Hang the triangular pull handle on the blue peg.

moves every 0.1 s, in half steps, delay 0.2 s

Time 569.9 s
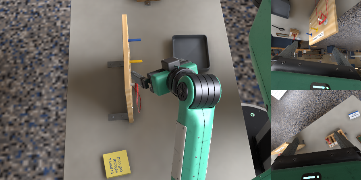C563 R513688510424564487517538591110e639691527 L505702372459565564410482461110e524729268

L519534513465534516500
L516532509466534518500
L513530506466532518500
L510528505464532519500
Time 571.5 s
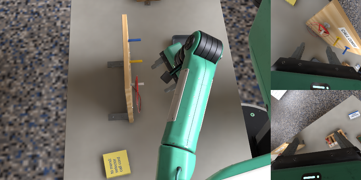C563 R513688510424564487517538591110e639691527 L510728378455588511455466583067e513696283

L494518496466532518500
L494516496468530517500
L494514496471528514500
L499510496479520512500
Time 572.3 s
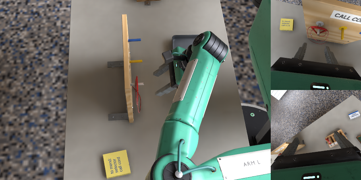C563 R513688510424564487517538591110e639691527 L507735378439579496494500600056e512681292

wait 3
L504496499
L506496498
hold
hold
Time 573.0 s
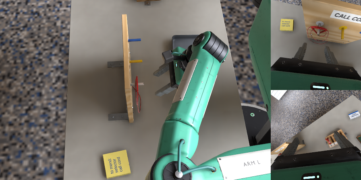C563 R513688510424564487517538591110e639691527 L507734377439579497494500600056e512681292

hold
L493498498
L485496499
L474494498499500498500
L465494497501500497500
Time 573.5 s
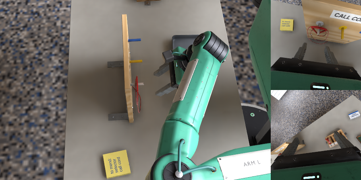C563 R513688510424564487517538591110e639691527 L507734377439579497494500600056e513681291

L465494497501500497500
L469496496
L474498498
L478500497
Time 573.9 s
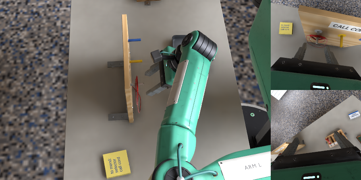C563 R513688510424564487517538591110e639691527 L499733377441581497494500600056e513681288

L478498497
L480498496
L484500497
L489500498
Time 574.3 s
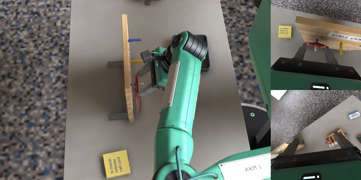C563 R513688510424564487517538591110e639691527 L494734377441581497494500600056e514682287

hold
hold
L503496497500500500497
hold
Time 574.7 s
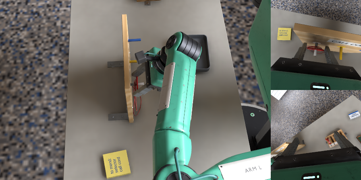C563 R513688510424564487517538591110e639691527 L491734377441581497494500600056e514682287

L502498499500500500497
L502500499500500500497
L504498499500500500497
L503498497500500500497
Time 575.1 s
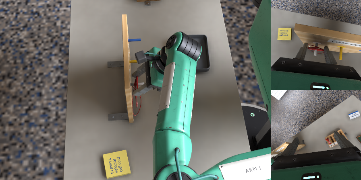C563 R513688510424564487517538591110e639691527 L491734377441581497494500600051e514682287

L501498497501500502497
hold
L504498499500500500497
L504498499500500500497
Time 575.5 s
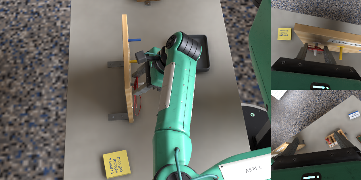C563 R513688510424564487517538591110e639691527 L491734377441581497494500600048e514682287

L502498499500500500497
L501498497500500500497
L501498497500500500497
L503498497500500500497
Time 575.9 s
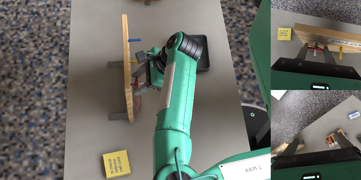C563 R513688510424564487517538591110e639691527 L491734377441581496494500600048e514682287

L504498499500500500497
L502498499500500500497
L502498499500500500497
L506496498500500500497
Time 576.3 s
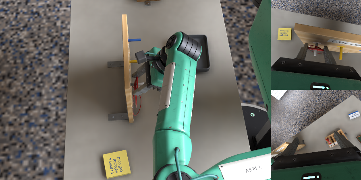C563 R513688510424564487517538591110e639691527 L491734377441581496494500600048e514682287

L508494497500500500497
L519490500500500500497
L530490502503500501497
L538492512503500501497
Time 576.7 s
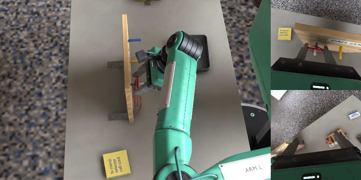C563 R513688510424564487517538591110e639691527 L492733377441581496494500600048e514682287

L536496526500500500497
L525498549498498501497
L509498569
L500498582501500502500
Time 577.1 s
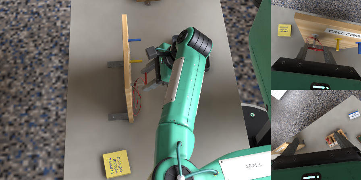C563 R513688510424564487517538591110e639691527 L499732380441581497494500600048e513680291

L499496583501500504500
L498496581
L498498581501502504500
L496498575
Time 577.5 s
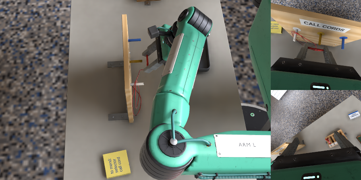C563 R513688510424564487517538591110e639691527 L499732399440580495493500600048e510679314

L495498565
L494498544501500502497
L496498525501500502497e502508525
L499498509
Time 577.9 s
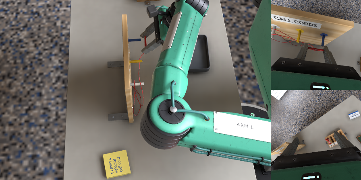C563 R513688510424564487517538591110e639691527 L498732414439579496493500600048e511679326

L503498501
hold
L502498499500500500497
L501498497500500500497
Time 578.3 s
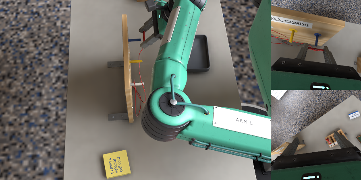C563 R513688510424564487517538591110e638691527 L497732417439579496493500600048e511680329

L503498497500500500497
L503498497500500500497
L502498499500500500497
L502498499500500500497
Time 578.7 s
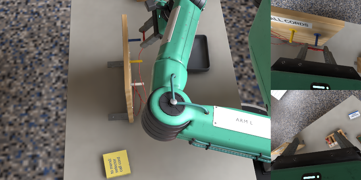C563 R513688510424564487517538591110e638691527 L497732417439579496493500600048e511680329

L504498499501500502497
L503498497501500502497
L501498497
L495500498500500500497
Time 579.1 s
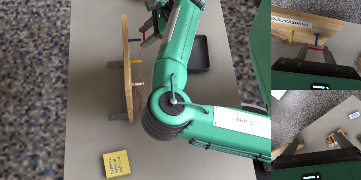C563 R513688510424564487517538591110e638691527 L497732418439579496493500600048e511680329

L488502496500500500497
L482502496
L477502495502500499497
L475500494
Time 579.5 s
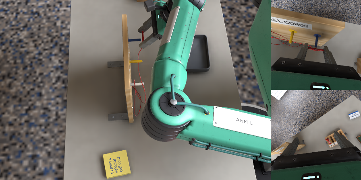C563 R513688510424564487517538591110e638691527 L495732417438579496493500600048e511680329

L477500495500500500497
L484502497500500500497
L491504499
L496504499
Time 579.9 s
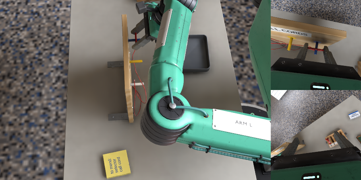C563 R513688510424564487517538591110e638691527 L490733416439579496493500600048e511681327

L499504498
hold
L503500497500500500497
hold
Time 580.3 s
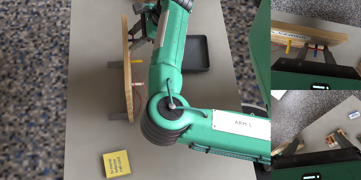C563 R513688510424564487517538591110e639691527 L488734417439579496493499600048e510682327

hold
L501500497500500500518
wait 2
L502500499
L506500498
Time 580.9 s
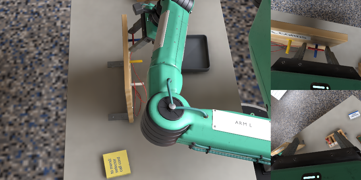C563 R513688510424564487517538591110e638691527 L488734416439579496493499600065e510682327

L512496498
L523490500
L540482501
L553474501
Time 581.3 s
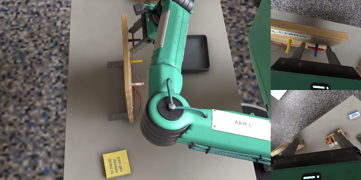C563 R513688510424564487517538591110e638691527 L489734416439579496493499600066e510682327

L564468502
L564468502e512464521
L551474502e515454518
L534482499
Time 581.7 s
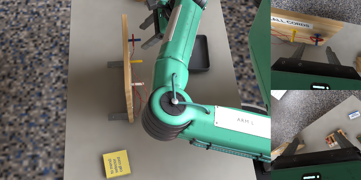C563 R513688510424564487517538591110e639691527 L501728417439579497494499600066e512676330

L515492499
hold
hold
L503498497
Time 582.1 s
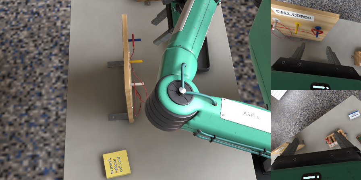C563 R513688510424564487517538591110e639691527 L507725418438579496494500600066e514672331

hold
hold
hold
hold
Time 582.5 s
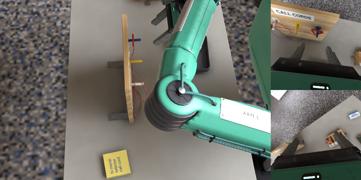C563 R513688510424564487517538591110e639691527 L507725418439579496493500600066e514672331

hold
hold
hold
hold
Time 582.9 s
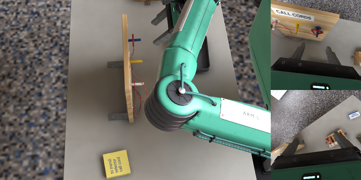C563 R513688510424564487517538591110e639691527 L507725418439579496493500600066e514672331

hold
hold
